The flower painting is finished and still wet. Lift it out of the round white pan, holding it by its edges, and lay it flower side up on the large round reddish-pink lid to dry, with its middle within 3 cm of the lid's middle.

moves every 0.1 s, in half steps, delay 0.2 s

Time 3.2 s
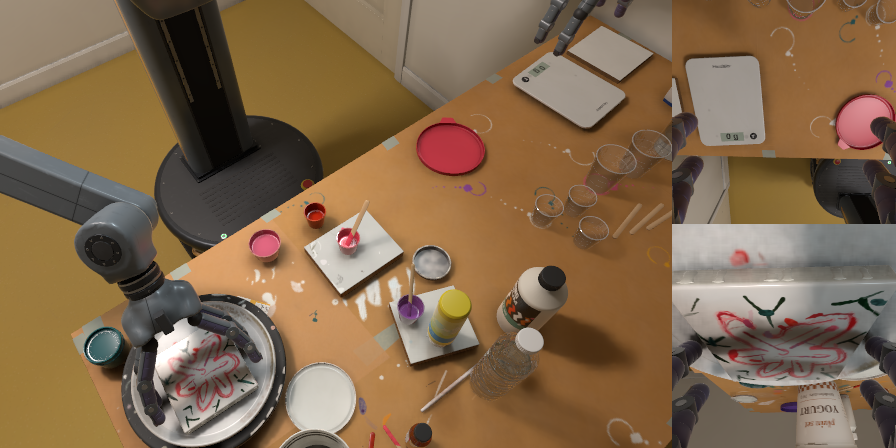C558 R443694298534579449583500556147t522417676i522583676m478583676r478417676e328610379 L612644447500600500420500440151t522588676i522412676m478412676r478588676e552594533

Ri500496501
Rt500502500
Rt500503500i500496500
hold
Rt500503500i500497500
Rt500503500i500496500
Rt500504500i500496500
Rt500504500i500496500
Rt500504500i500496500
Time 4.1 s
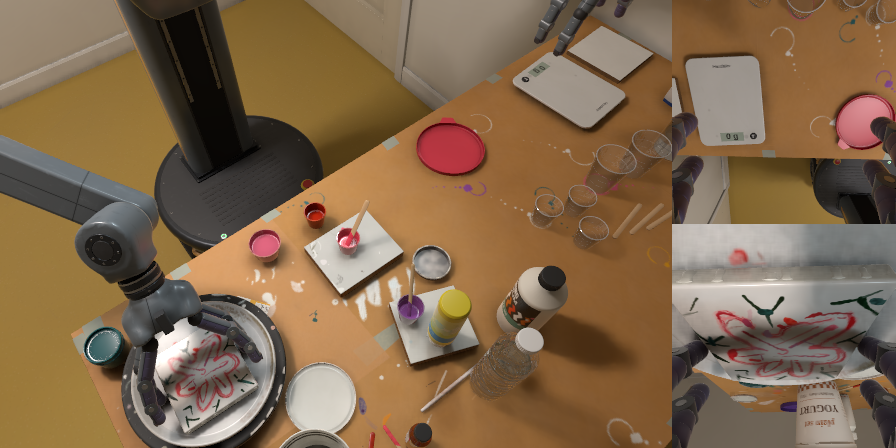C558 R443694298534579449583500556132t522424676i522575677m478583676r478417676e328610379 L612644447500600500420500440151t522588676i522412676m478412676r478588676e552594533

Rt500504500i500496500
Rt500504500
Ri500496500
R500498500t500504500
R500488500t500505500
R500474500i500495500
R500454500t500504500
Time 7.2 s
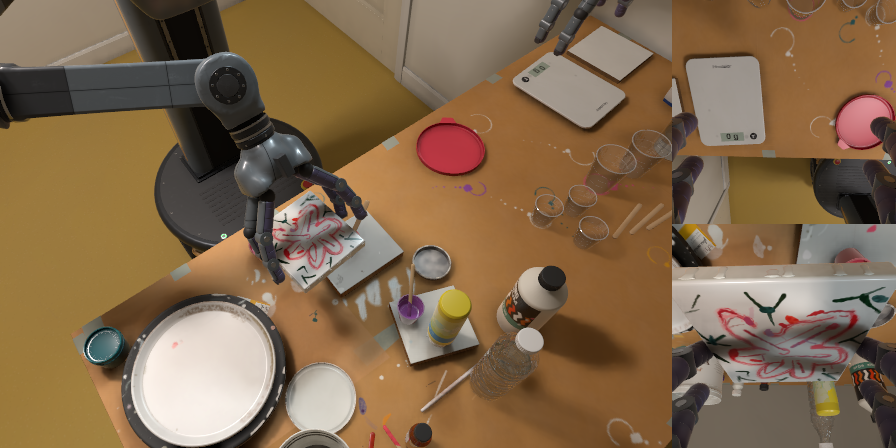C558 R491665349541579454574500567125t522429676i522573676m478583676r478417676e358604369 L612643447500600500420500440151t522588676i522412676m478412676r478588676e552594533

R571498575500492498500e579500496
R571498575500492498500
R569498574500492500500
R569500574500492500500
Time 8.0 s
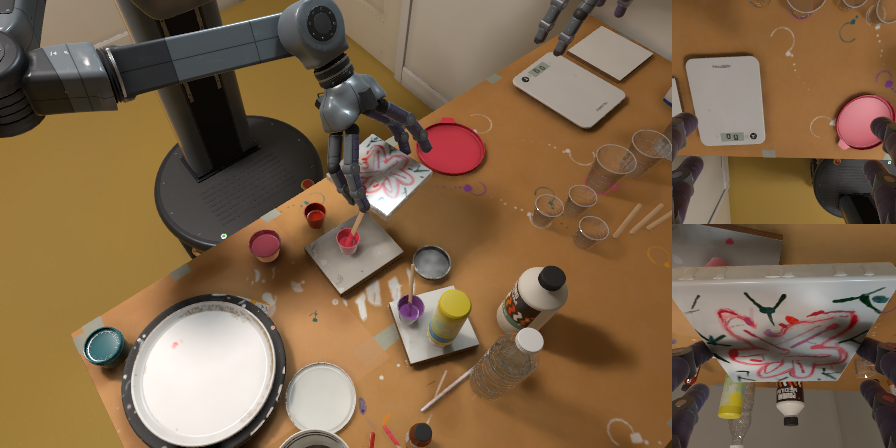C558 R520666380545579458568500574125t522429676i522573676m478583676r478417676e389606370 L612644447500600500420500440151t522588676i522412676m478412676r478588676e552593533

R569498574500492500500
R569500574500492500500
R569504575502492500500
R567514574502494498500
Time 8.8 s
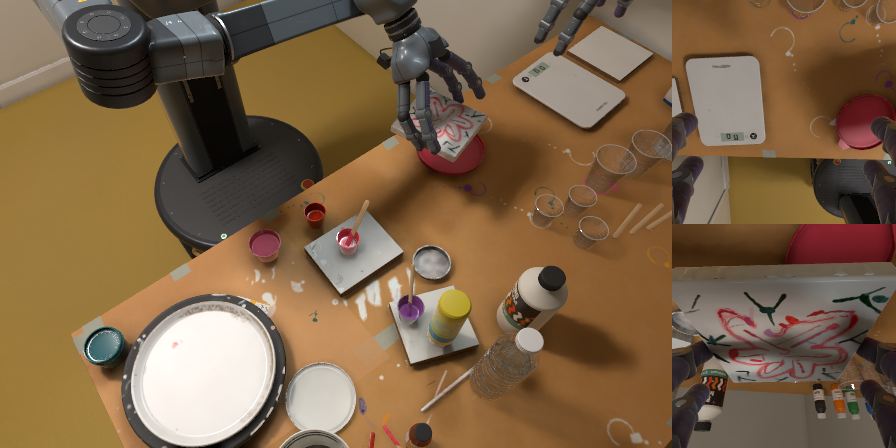C558 R551669413549579463560500580125t522429676i522573676m478583676r478417676e423609386 L612644447500600500420500440151t522588676i522412676m478412676r478588676e552594533

R532556534e534524536
R519544521e521520524
R511532512
R503516505
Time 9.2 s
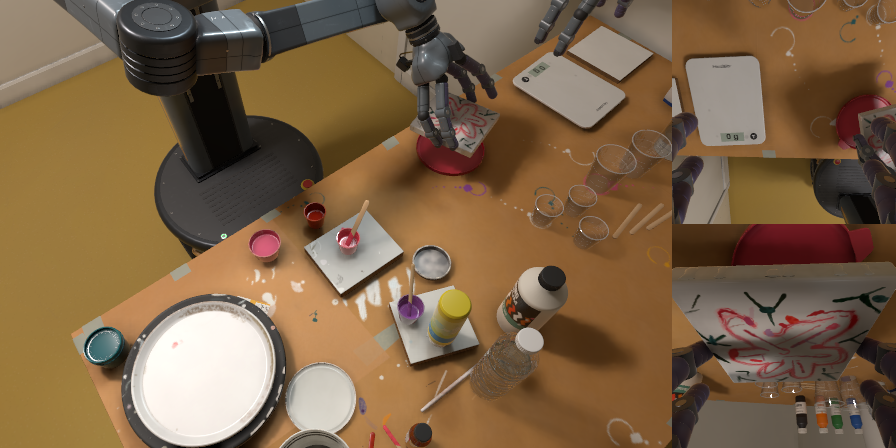C558 R562682424550579464559500581125t522429676i522573675m478583676r478417676e435615397 L612644447500600500420500440151t522588676i522412676m478412676r478588676e552594533

L498500500
hold
hold
R500514500
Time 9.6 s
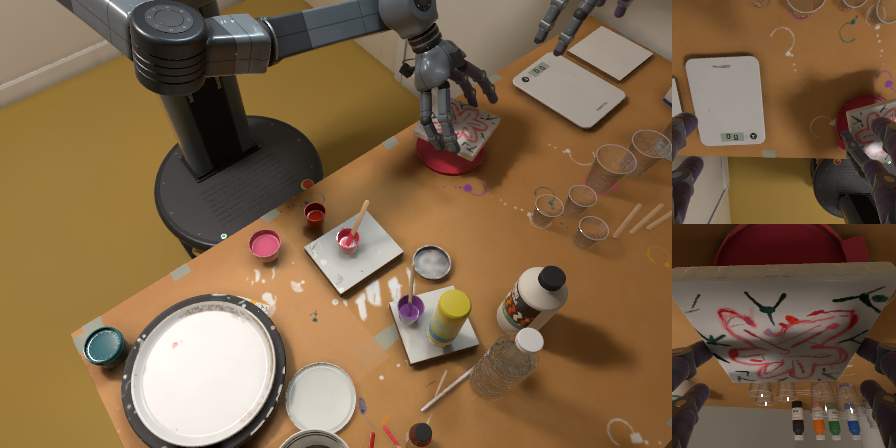C558 R563685425550579464558500581125t522429676i522573675m478583676r478417676e435616398 L612644447500600500420500440151t522588676i522412676m478412676r478588676e552594533

R500530500
R498540500
R500538500
R500534500
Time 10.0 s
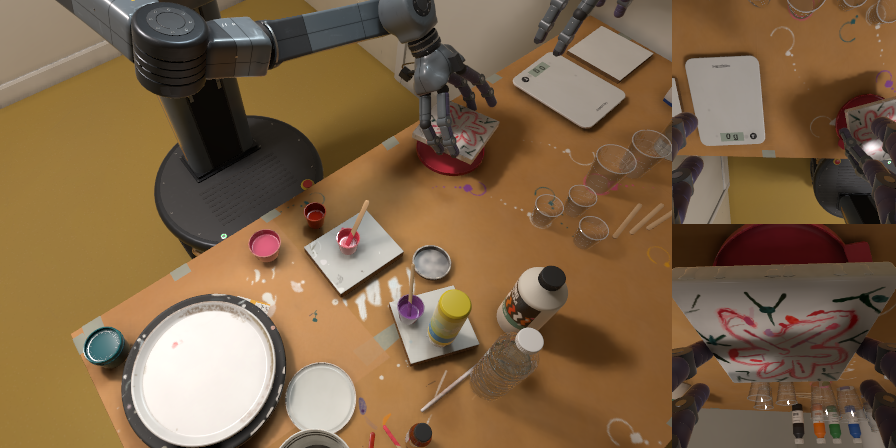C558 R563689425550579464558500581125t522429676i522573675m478583676r478417676e436618399 L612644447500600500420500440151t522588676i522412676m478412676r478588676e552594533

R498530500
R498522500
R498518500
R498514500
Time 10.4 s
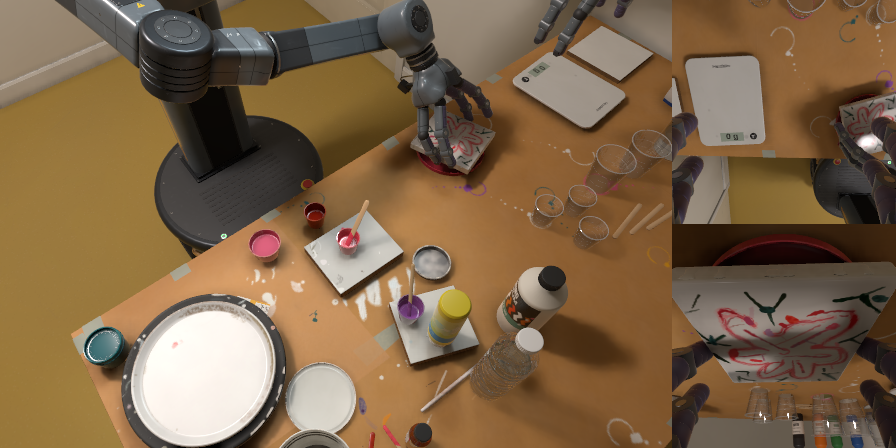C558 R563697425550579464558500581125t522429676i522573675m478583676r478417676e436622400 L612644447500600500420500440151t522588676i522412676m478412676r478588676e552594533

R500508500
R500502500
R498502500
hold
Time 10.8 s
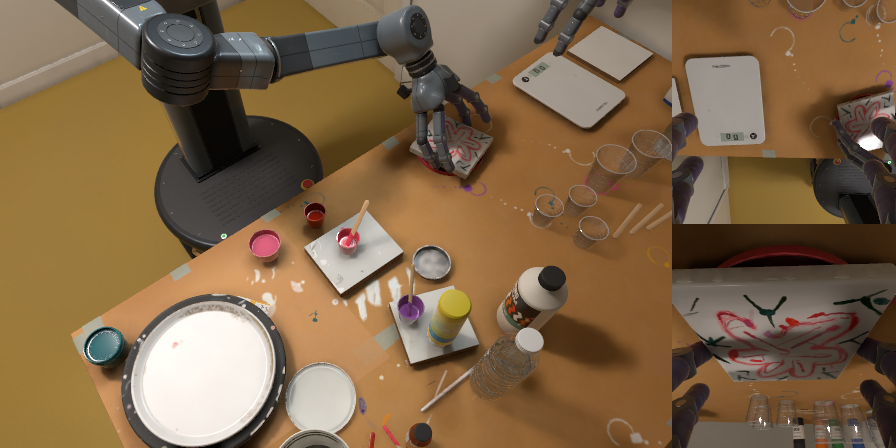C558 R563700425550579464558500581125t522428675i522573675m478583676r478417676e436624401 L612644447500600500420500440151t522588676i522412676m478412676r478588676e552594533

hold
R500502500t500502500i500497500
Rt500499500i500499500
R500500500t500498500i500501500m500502500r500498500
Rt500497500i500503500m500503500r500497500
Rt500496500i500504500
Rt500489501i500512500m500501500r500499500
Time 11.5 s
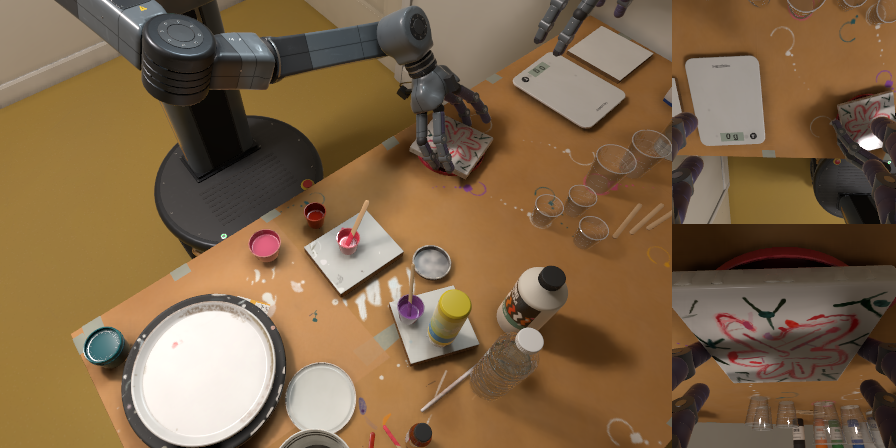C558 R563700425550579464558500581129t522426675i522575675m478586676r478414676e436624401 L612644447500600500420500440151t522588676i522412676m478412676r478588676e552594533

Ri500512500m500501500r500499500
Rt500492501
Rt500497500i500502501
Rt500498500
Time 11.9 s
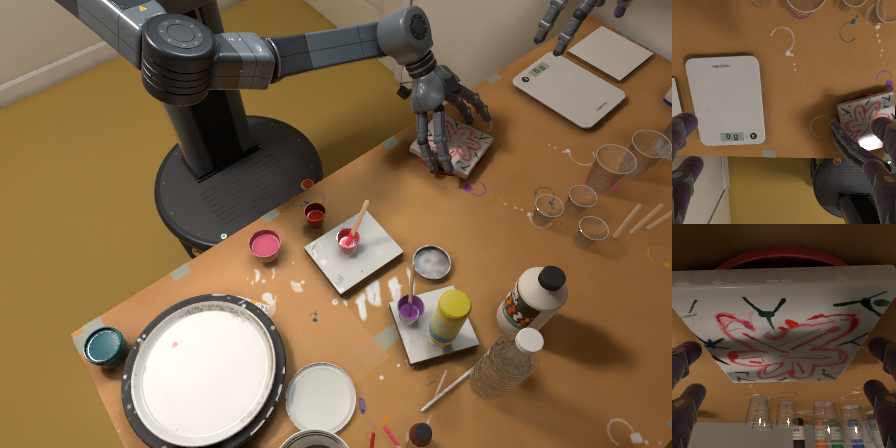C558 R563700425550579464558500581151t522415676i522587675m478587676r478413676e436624401 L612644447500600500420500440151t522588676i522412676m478412676r478588676e552594533

R498492500
R496478503
R491460506e498474488
R484444510
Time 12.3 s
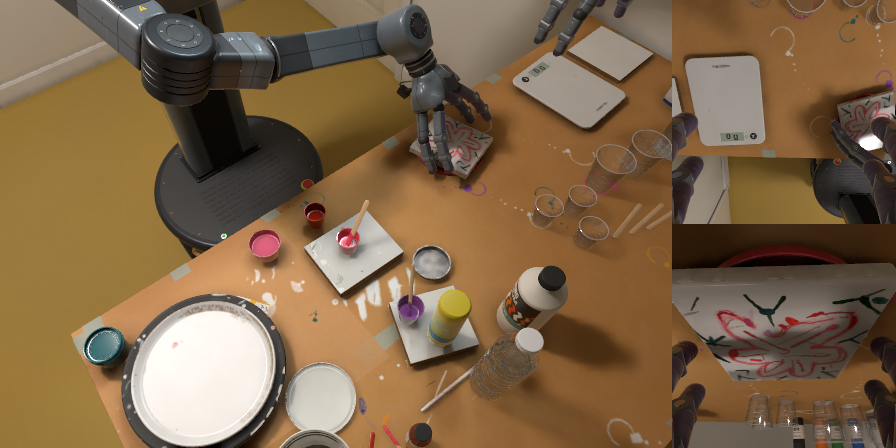C558 R562698426550579464558500581151t522412676i522588676m478587676r478413676e436623400 L612644447500600500420500440151t522588676i522412676m478412676r478588676e552594533

R477428515
R468418525
R463418526
R465428526
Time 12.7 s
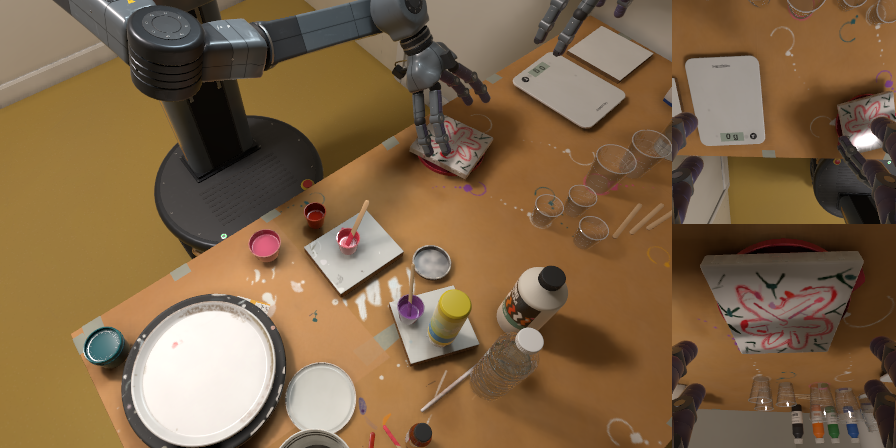C558 R558686428550579464558500581151t522412676i522588676m478587676r478413676e434618397 L612644447500600500420500440151t522588676i522412676m478412676r478588676e552594533

R472442520e494472489
R481460516e497478495
R489476508e500488498
R495490503e502492500
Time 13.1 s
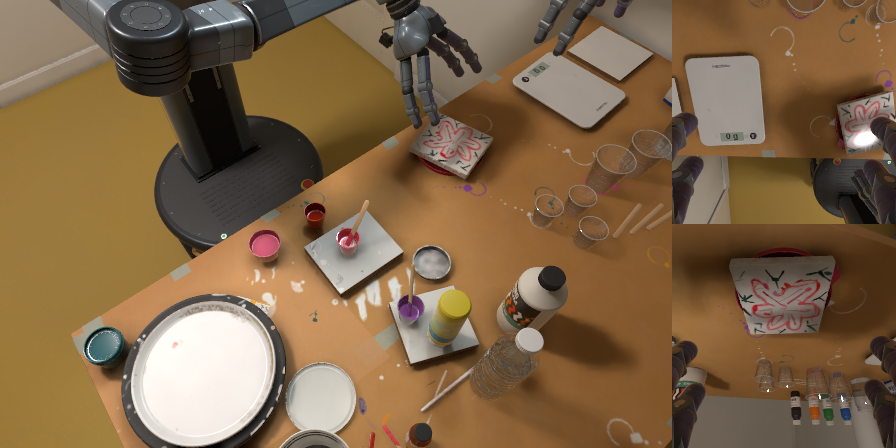C558 R551671433551578464558500581151t522412676i522588676m478587676r478413676e431611393 L612644447500600500420500440151t522588676i522412676m478412676r478588676e552594533

R498498500e500500500
hold
hold
hold
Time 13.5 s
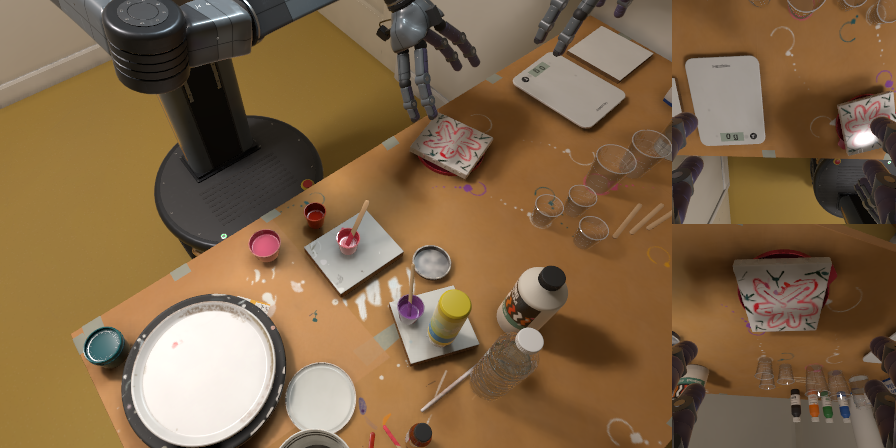C558 R550669434550579464558500581151t522412676i522588676m478587676r478413676e431610392 L612644447500600500420500440151t522588676i522412676m478412676r478588676e552594533

hold
hold
hold
hold
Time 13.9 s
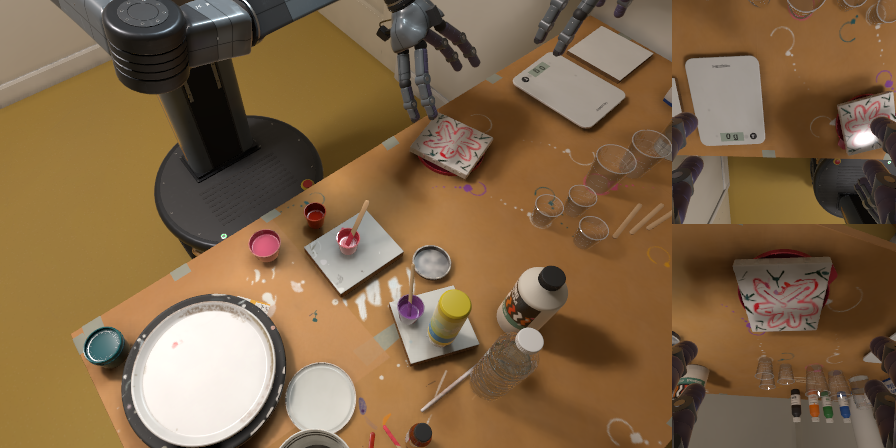C558 R550669434550579464558500581151t522412676i522588676m478587676r478413676e431610393 L612644447500600500420500440151t522588676i522412676m478412676r478588676e552593533

hold
hold
hold
hold
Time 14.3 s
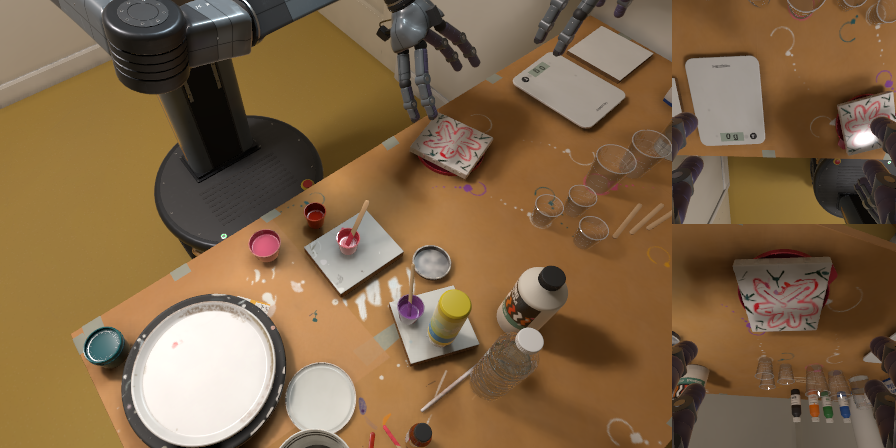C558 R550669434550579464558500581151t522412676i522588676m478587676r478413676e431610393 L612644447500600500420500440151t522588676i522412676m478412676r478588676e552593533

done
